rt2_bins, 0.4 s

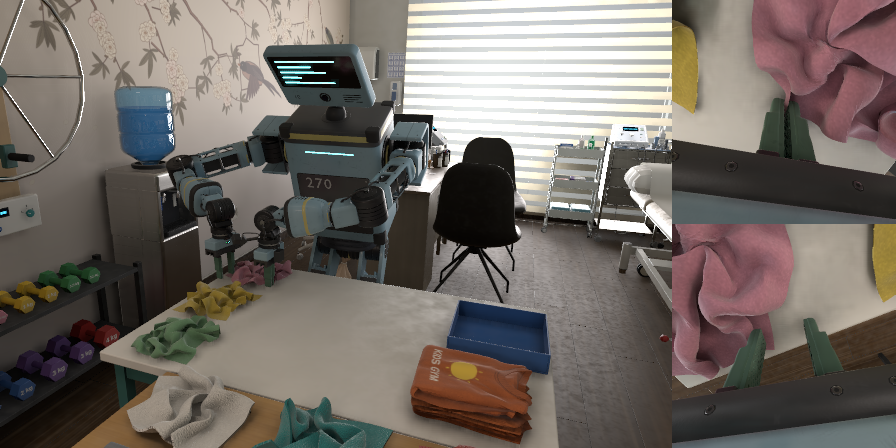R 393 -263 822, -1 3 -100, 97 -25 -2, 40. L 395 -106 813, -2 -2 -100, -100 2 2, 3. Base. Camera 1657 541 1420, -91 -31 -28, -33 94 2

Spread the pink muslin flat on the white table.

0 117 129 139 128 128 128 163 128 128 128 128 128 128 242 128 128 128
